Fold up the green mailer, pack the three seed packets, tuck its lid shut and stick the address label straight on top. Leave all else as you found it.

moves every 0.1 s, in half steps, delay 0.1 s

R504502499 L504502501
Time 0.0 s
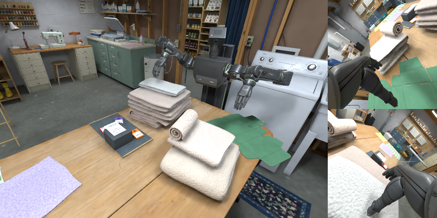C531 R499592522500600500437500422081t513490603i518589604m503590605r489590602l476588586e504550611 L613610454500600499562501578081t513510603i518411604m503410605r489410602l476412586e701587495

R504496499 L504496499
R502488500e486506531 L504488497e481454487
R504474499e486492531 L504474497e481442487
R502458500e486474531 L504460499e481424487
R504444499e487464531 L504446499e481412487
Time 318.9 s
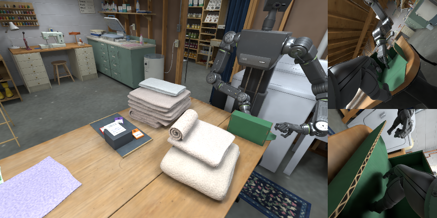C531 R641661466463590477552499415049t511497604i512580605m505537562r492534555l482533550e605611558 L683655444441580508570556454021t514484590i514438591m505463563r492466555l482467550e752594480

L498560498e479514484
Rt514507500i511504500 L494544501
L489526506
R498532502t514507500 L484514511
L482506512
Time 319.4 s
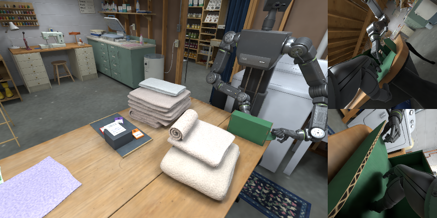C531 R640661467463590477552500415049t512497604i513581605m505537562r492534555l482533550e605611558 L682665445441580508570556455021t514484590i514438591m505463563r492466555l482467550e747597477

Rt513507500 L484500511
L489494506
L493486503
L494482503
Rt512507500i510502500 L493476503500500498500
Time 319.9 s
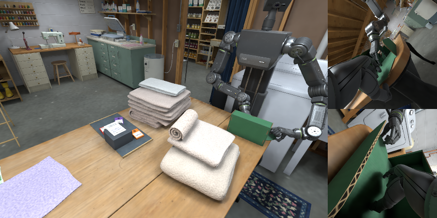C531 R640661467463590477552500415049t512498604i513582605m505537562r492534555l482533550e605611558 L679664447442581508570555454021t514484590i514438591m505463563r492466555l482467550e748597479

L491472504499502496500
L487468507497504493500
L483466509494506489500t500499500
L480466514493508485500
Rt511507500 L477466517490508481500
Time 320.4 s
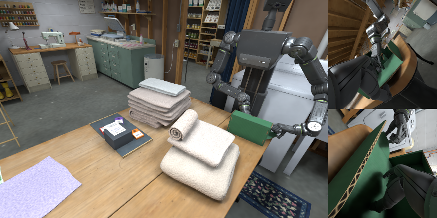C531 R640661467463590477552500415049t512498604i513582604m505537562r492534555l482533550e605611558 L677658449445583507571552452022t514485591i514438591m505463563r492466555l482467550e752593479

Ri510501500 L472468522490510479500
Rt511508500 L466470527488510480500t500498499
L461478532488512478500
Rt511509500i510500501 L458488534486512478500
L456498535486512478500
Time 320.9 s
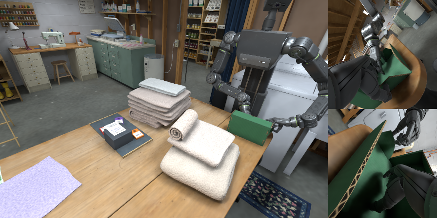C531 R640661467463590477552500415049t511498604i513582604m505537562r492534555l482533550e605611558 L673652453457590504574538444021t514484591i514438591m505463563r492466555l482467550e757587475

Rt511510501 L456508535486510480500
Ri510499502 L458520534489508484500t500498499
L461528532
L464536527
Ri510499501 L470542522t500498500
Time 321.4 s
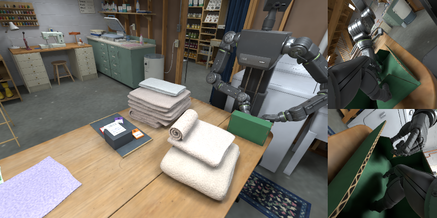C531 R641661467463590476552499415049t511498604i513582605m505537562r492534555l482533550e605611558 L665653461469595499574523437020t514484590i514438591m505463563r492466555l482467550e755587470

L477548517
Rt510511500 L483552509
Ri509499500 L491546506
Lt500500501
hold
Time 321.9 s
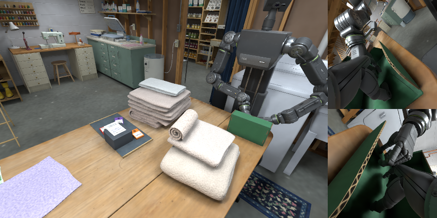C531 R641661467463590477552499415049t511498604i513582605m505537562r492534555l482533550e605611558 L660661464469595498574523436019t513482590i514438591m505463563r492466555l482467550e750593472

Ri509497501
Lt501502503
Ri509496502
Lt502503504
Ri509495502
Rt510510500 Lt503504504
Lt503504504
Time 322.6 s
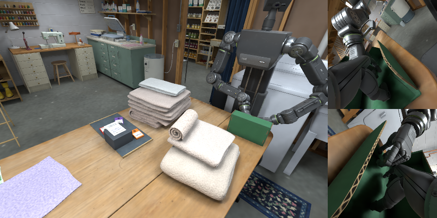C531 R641661467463590477552500415049t511499604i513583604m505537562r492534555l482533550e605611558 L660662464470595498574522436019t512482589i514438591m505463563r492466555l482467550e750593472

Ri509494501 Lt503504504
Rt509510500 Lt504505505
L499496496
Ri509493502 L503468493
L511446484t504505504
L525434473
Ri509492502 L546436455503498506500
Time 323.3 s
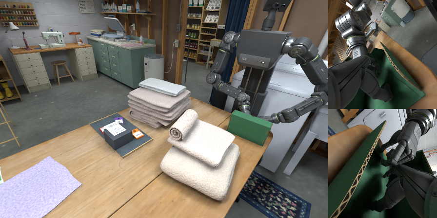C531 R641661467463590477552500415049t511498604i513583604m505537562r492534555l482533550e605611558 L661658464470595498574522436023t516486594i514438591m505463563r492466555l482467550e751591471

L570442438508494511500t500500499e552436496
Ri508492502 L566454439510494512500t498498497e546448506
Rt508510500 L546472455t498497497e530466509
Ri508491502 L522488476503498506500t498497497e515482503
Le508490500
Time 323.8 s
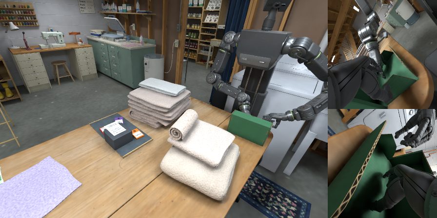C531 R641661467463590477552499415049t510498604i513582604m505537562r492534555l482533550e605611558 L671646455465594501574528439023t515486592i514438591m505463563r492466555l482467550e760581470

Lt499499499
hold
Ri508490502
R498526500502498500500 L504496491500494498500
R498516498500500500500 L515478483499484492500
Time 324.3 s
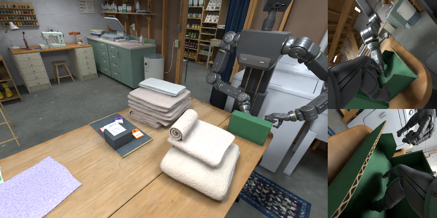C531 R641661467463590477552499415049t510498604i513582604m505537562r492534555l482533550e605611558 L672646454464593501574529440021t514484590i514438591m505463563r492466555l482467550e760581470

R498508498t507510500 L524460475498474488500
R498500500i507490502 L531446470497468486500
R500488502 L531442470497466486500
R501468504i505492501 L533440469497464486500e537440522
R497440507t500500501i502494501 L526450477498470488500e528460527
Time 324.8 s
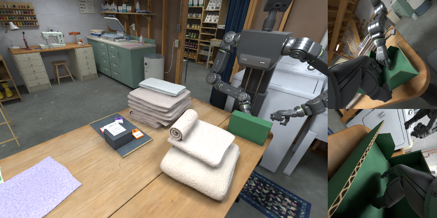C531 R641660466463590476552499415037t516507604i519576606m505537562r492534555l482533550e605611558 L678637448472596494586522454021t514484590i514438591m505463563r492466555l482467550e766571471

R494412509t497493500i497503499e468486492 L518468486e517478525
R484400525500498492500t496491500i494508499 Le509490515
R471402550501498482500i494508498 L502498500500496498500
R453414576501496471500t498495500
R441432599502496465500i498502499
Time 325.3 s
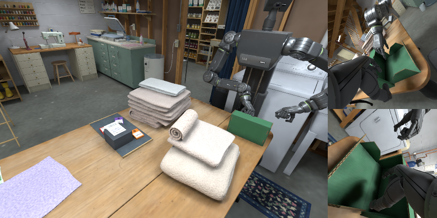C531 R638643470468592477553497415046t513499604i514580605m505537562r492534555l482533550e598609560 L681631446477597490591518464021t514484590i514438591m505463563r492466555l482467550e770567474

R436446606501496461500
R438458605501496461500
R451470585500498469500
R470484555
R484494525500500490500
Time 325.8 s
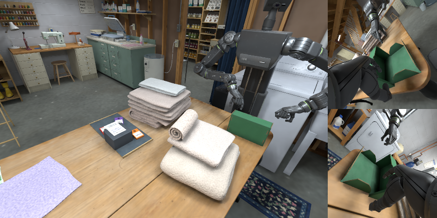C531 R627633489491597476552485416049t513497604i513581604m505537562r492534555l482533550e581600580 L681631446477597490592518464021t514484590i514438591m505463563r492466555l482467550e770566474

R496500509
hold
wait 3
R501502504
L503502504
R501502506
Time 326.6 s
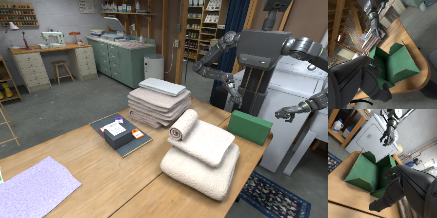C531 R627632491494597476552483416049t513497604i513581604m505537562r492534555l482533550e579597584 L681631446477597490592518464021t514484590i514438591m505463563r492466555l482467550e770566474

hold
hold
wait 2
Lt500500501i500499501
Lt500503505i500495507m499500506r500501502
Lt501511512i501485513m499495523r500502515l501503508
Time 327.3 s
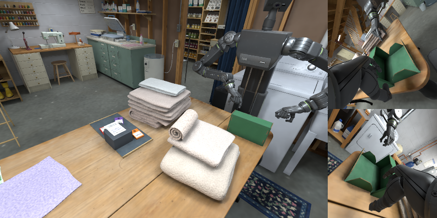C531 R627632491494597476552483416049t513497604i513581604m505537562r492534555l482533550e579597585 L681631446477597490591518464021t514484591i514437592m505463563r492466555l482467550e770566475

Lt501521513i502478512m498473539r498485539l500495528
Lt501523508i503482506m499455535r497454544l497471540
Lt499515502i502490500m500457520r497449532l492446528
Lt498507499i502496499m499473505r500457510l494452511
Lt498503499m500485500l498472497
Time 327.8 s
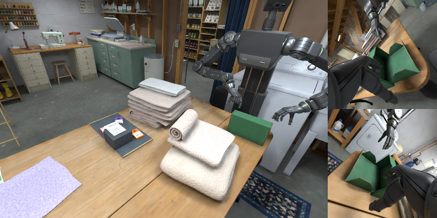C531 R627632491494597476552483416049t513497604i513581604m505537562r492534555l482533550e579597585 L681631446477597490592518464079t514508604i516413605m504421605r489425604l477432592e770566475

Lr501490498l501491496
Lm500495500l500495497
Rm500500502
Rt500498500i501503501m500501513r500499507l501500501
Rt500495500i503506501m499516533r499502525l502497513
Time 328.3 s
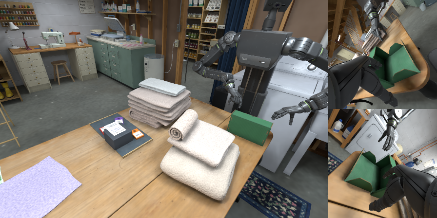C531 R627632491494597476552483416049t513497604i513581604m505537563r492534555l482533550e579597585 L681631446477597490591518464081t513511603i518411604m504411605r490410602l477415588e770566475

Rt500493499i504506500m498536540r497524544l499512535
Rt500494499i504505499m499545529r498554539l494541538
Rm500535512r499554522l491554523
Rm500520501l495542504
Rm500512500r500514498l499522494
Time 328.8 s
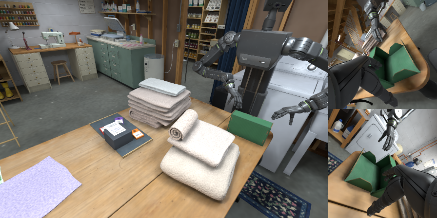C531 R627632491494597476552483416081t512489603i518589604m504581606r489582603l476574591e579597585 L681631446477597490592518464081t513511603i518411604m504411605r490410602l477415587e770566475

hold
Rm500504500l501504498
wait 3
Rl500501500
hold
hold
R501508496490494512500t500506501i500495501m500494500r500494500l500496502 L493508503487504507500t500490501i500510501m500505500r500505500l500506503e501518524
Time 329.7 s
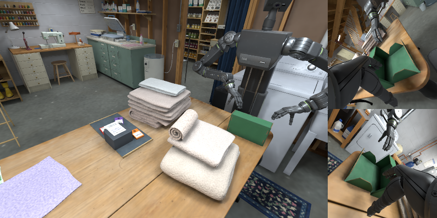C531 R627632491494597476552483416081t512489603i518589604m503590605r489590602l477587586e579597585 L681631446477597490592518464081t513511603i518411604m504411605r490410602l477415587e770566475

R504514489482490524500t500511501i500489501m500489500r500488500l500492504 L486514503474510513500t500485501i500515501m500511500r500511500l500511504e497540547
R505518485476486533500t500513501i500488501m500488500r500487500l500489505 L480520504463514519500t500485501i500515501m500512500r500512500l500511504e495548560
R505520483472486536500t500513500i500488500m500488500r500488500l500488503 L478520504459516522500t500488500i500512500m500512500r500512500l500510502
R505520483470486536500t500513500i500488500m500488500r500487500l500488501 L478522504457516522500t500487500i500512500m500512500r500512500l500506500
R505522483471484538500t500513500i500488500m500488500r500488500l500495500 L478522502457516522500t500494500i500505500m500512500r500512500l500505500
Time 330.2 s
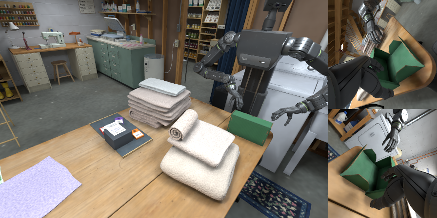C531 R627634488480591464561482422058t513504604i518575605m504575605r489575602l477572592e581599585 L678634446467591475587519454054t513493605i517429605m504425605r490424602l477429592e769573482

R505522483471484538500t500506500i500494500m500490500r500495500l500497500 L478522502457516522500t500495500i500505500m500510500r500510500l500504500
R505524481471484538500t500504500i500495500m500495500r500495500l500497500 L478522500457516522500t500497500i500503500m500505500r500505500l500503500
R503522481470486536500i500498500m500499500 L480522502457516522500i500502500m500500499r500503500
R505522481470484536500t501512498i500493499m500498499 L480522500457516522500t501487498i500507499m500502499
R503522481471484538500t501500500i500499500m500499500r500499500 L480524500457516522500t500499500i500501500m500501500
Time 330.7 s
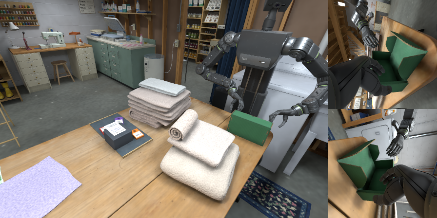C531 R627638483464574444572484433038t513514604i518564605m504565605r489564602l477565592e587602586 L673637445450574455578516440037t513486605i517436605m504435605r490436602l477434592e765582492

R503526481471484538500t501509499i500494499m500496499 L477526498457516522500t500492499i500505500m500504500
R495530472472486538500t499496501i500502500m500499500 L472530491459514522500t499505501i500497501m500501501
R487536464474486533500 L464536480461514522500i500498500
R471544453480490526500m500501501 L455542464470510516500
R461548444487492517500t500498500 L448546453479508510500
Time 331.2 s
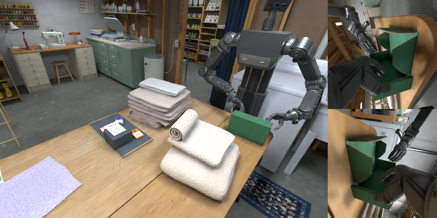C531 R626642477455552427582492443033t513517604i518563605m504562605r489564602l477565592e593606587 L667642443435552444569509429033t512483605i517438606m504437606r490436602l477434592e757592501

R456544447m500501500 L450544448
R461536454 L457536455
R474524470 L472524471
hold
hold
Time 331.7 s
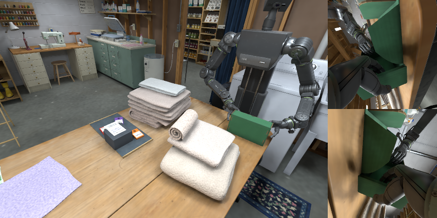C531 R619649468454546424584494446035t513516604i518563605m504563605r489564602l477565592e596608580 L659649434432546442567506426035t512484605i517437605m504437606r490436602l477434592e746601495

R498502500
hold
hold
hold
Rt500503500i500498500m500497500r500497500l500497500 Lt500496500i500503500m500504500r500503500l500503500
Rt500505500i500496500m500495500r500495500l500495500 Lt500494500i500505500m500506500r500505500l500505500
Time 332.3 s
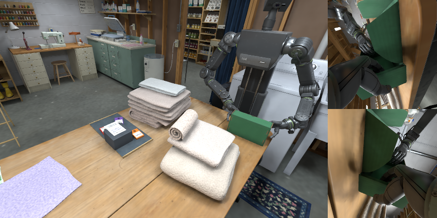C531 R618649467454546424584494446035t513516604i518563605m504563605r489564602l477565592e595608580 L658649434433546442567506426035t512484605i517437605m504437606r490436602l477434592e745602494

Rr500495500l500495500 Lr500505500l500505500
Rt500504500i500496500m500495500r500495500l500495500 Lt500495500i500505500m500506500r500505500l500505500
Rt500504500i500496500m500495500r500495500l500495500 Lt500495500i500505500m500506500r500505500l500505500
Rt500504500m500495500r500495500l500495500 Lt500495500i500505500m500506500r500505500l500505500
Rt500504500i500496500m500495500r500495500l500495500 Lt500495500i500505500m500506500r500505500l500505500
